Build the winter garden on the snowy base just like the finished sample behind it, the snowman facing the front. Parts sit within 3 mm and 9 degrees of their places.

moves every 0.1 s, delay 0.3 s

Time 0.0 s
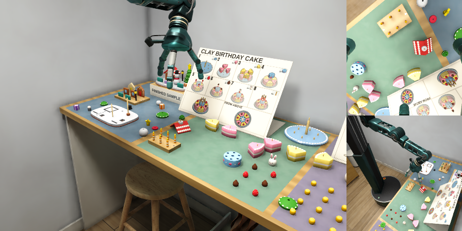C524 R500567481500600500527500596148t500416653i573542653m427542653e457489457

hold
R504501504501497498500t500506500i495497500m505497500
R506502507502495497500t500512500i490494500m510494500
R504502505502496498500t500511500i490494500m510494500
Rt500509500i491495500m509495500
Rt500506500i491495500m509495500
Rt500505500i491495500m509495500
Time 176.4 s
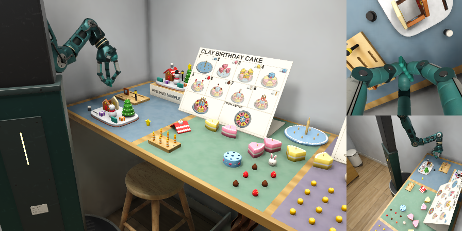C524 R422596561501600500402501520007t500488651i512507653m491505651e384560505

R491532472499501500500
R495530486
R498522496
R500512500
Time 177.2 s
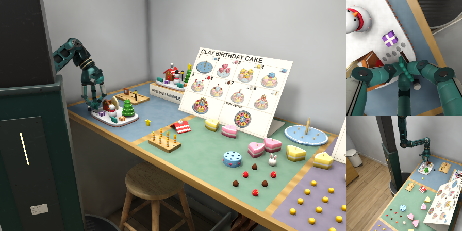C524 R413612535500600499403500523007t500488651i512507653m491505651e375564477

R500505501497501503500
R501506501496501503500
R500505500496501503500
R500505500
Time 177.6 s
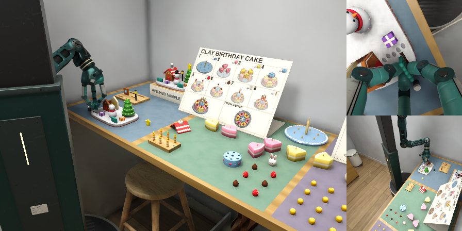C524 R413613534499600498403500523007t500488651i512507653m491505651e375565478

R500507500
R500508500
R500508500
hold
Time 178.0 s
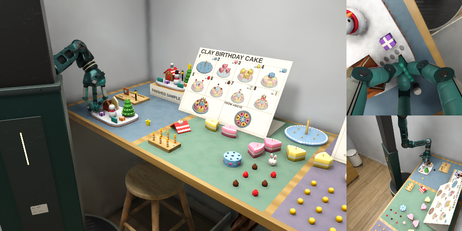C524 R413615535495600494403497524007t500488651i512507653m491505651e376565481

Ri493496496
R500500500
hold
hold
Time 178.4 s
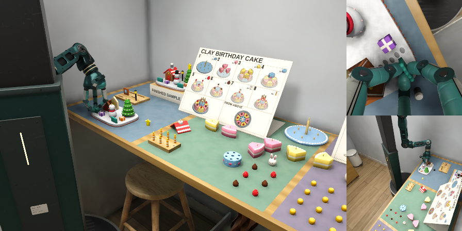C524 R413618535495600494403497524007t500489651i512507653m491505651e376565481

Rt500500499i496498498m502499499
Rt500496501i501500499m497502500
Rt500493501i504502500m493504501
Rt500493502i504503500m493504501
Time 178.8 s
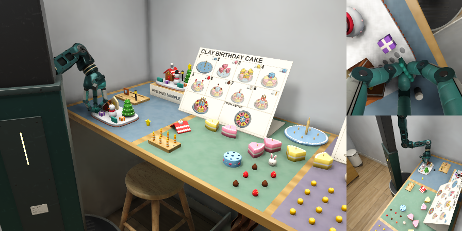C524 R413618535495600494403497524007t500489651i512507652m491505651e376565480

Rm494503501
hold
Rm499500500
hold
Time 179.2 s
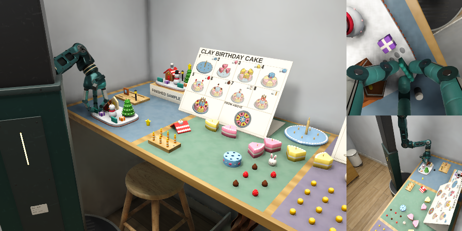C524 R413618535495600494403497524019t500482652i515509652m485509652e376565480

hold
R500491500
R500481500500499500500
R501471503500496500500
R503466509500491500500
R508465522501484500500
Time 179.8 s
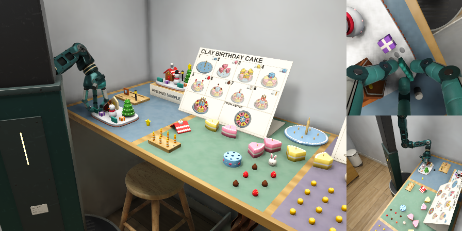C524 R413617535495600494403497524022t500481653i516509652m483510652e376565481

R514468535502479501500
R519476547503473501500
R523484555503469500500
R524492559503467500500
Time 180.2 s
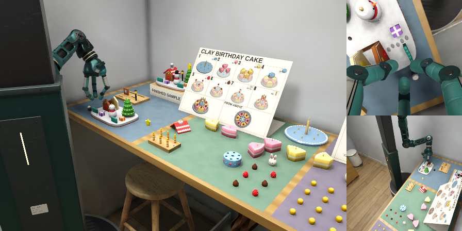C524 R414603539497600494401497511022t500481653i516510652m483510652e378564485

R524497560503467500500
R524500559503469499500
R524502558503472499500
R521505551503478499500
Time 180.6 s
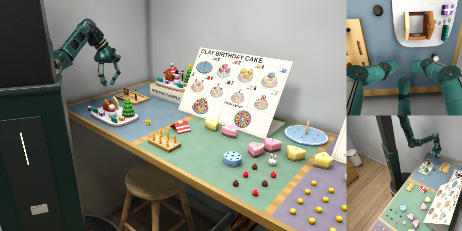C524 R423595562498600496406496467022t500481653i516510652m483510652e385561501

R516509540503485499500
R509513524502492500500
R503514510502496500500
R500510502
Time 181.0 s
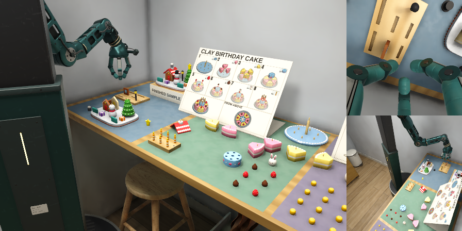C524 R433596586500600498427498432022t500481653i516510652m483510652e393554517

hold
hold
hold
R500510500i501500500
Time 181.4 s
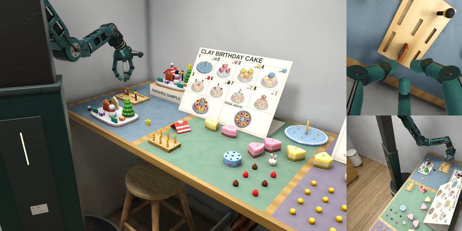C524 R436601593500600500433500426022t500481653i516510652m483510652e395552521

R500520500500501500500
R500527499
R500526499
R500521500
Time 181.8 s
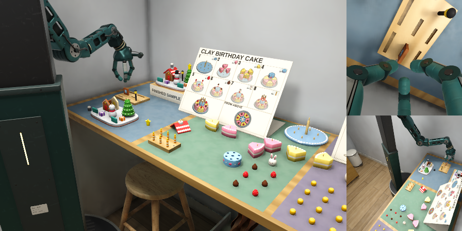C524 R436602593500600500432500426022t500481653i517510652m483510652e395552520

R500514500
R500507500
hold
hold
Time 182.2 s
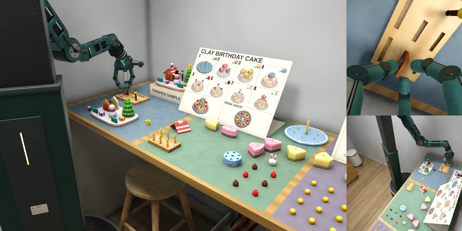C524 R436613592500600500432500427022t500481653i517510653m483510652e395552520

hold
Rt500506499i496497500m504498500
hold
Rt500506500i495497500m504498500
Ri496497500m504498500
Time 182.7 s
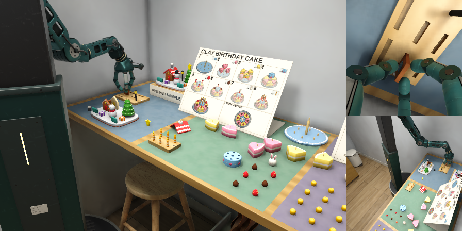C524 R436615592500600500432500427022t500481653i517510653m483510652e395552520

Rt500502499i496498498m503498498
Rt500504497i494496496m506496496
Rt500505497
Rt500507497i495497497m505497498
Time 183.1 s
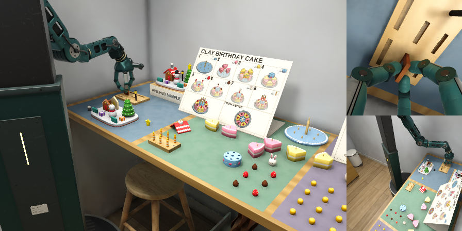C524 R436615592500600500432500427013t500486653i513508653m487508653e395552520

Ri496497498
Rm504497499
hold
R500498500
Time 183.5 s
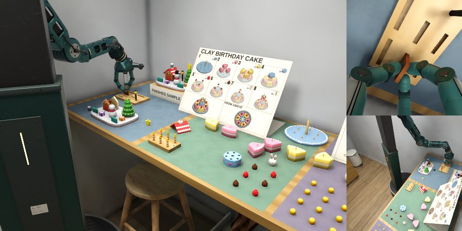C524 R436615592500600500432500427009t500486652i510506651m489506651e395552520

R500491500e500492500
R500482500i497497498m503497498e500483500
R500476500i497496498m503496498e500478500
R500475500i494497497m505497497e500479500
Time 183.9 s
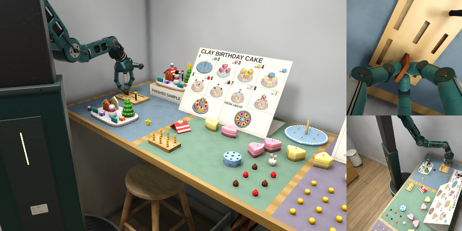C524 R436614592500600500432500427008t500486652i510506651m490506652e395552520

R499477500e500480500
R499482500e500480500
R500489500e500482500
hold
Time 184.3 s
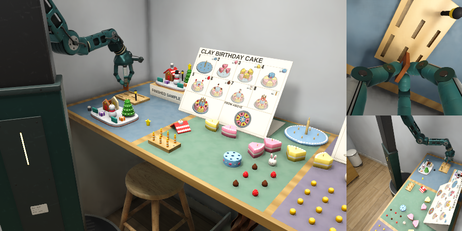C524 R436605592500600500432500427008t500486652i510506651m490506651e395544520

hold
hold
R500500500
hold
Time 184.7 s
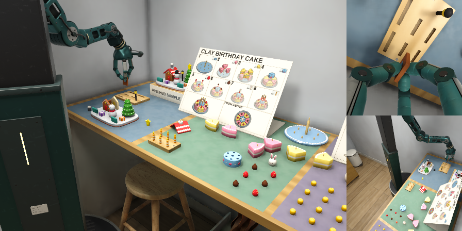C524 R436600593500600500432500427007t500486652i510506651m490506651e395537520

R500497498500504500500
R499491496500512500500
R499489492500521500500
R499489486500531500500
R498491482500538500500
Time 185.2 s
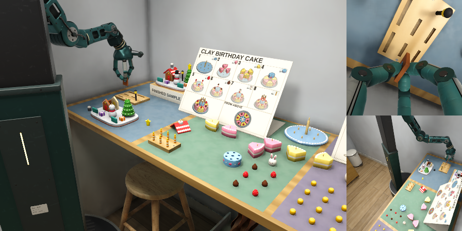C524 R436600592500600500430500428007t500486652i510506651m490506651e395537520

R498493481500540500500
R499496482499541500500
R499497483499541500500
R499498484499542500500
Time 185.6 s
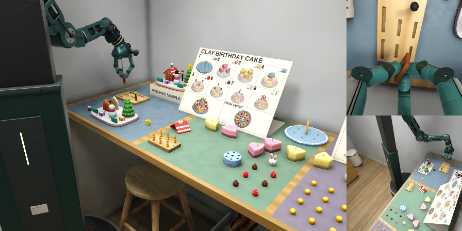C524 R435595587500600501407500464007t500486652i510506651m490506651e393538519

R499499486500541500500
R502499490502541499500
R507499498506540499500
R512501505510539499500
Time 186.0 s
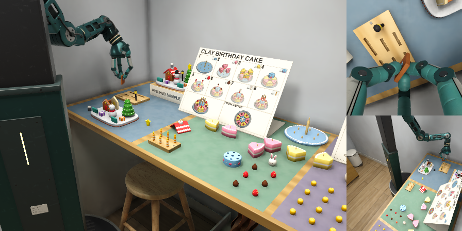C524 R435594579500600501403500524007t500486652i510506651m490506651e393537522

R516502510514538498500
R517503511516538499500
R516503508516538501500
R513502505516538503500
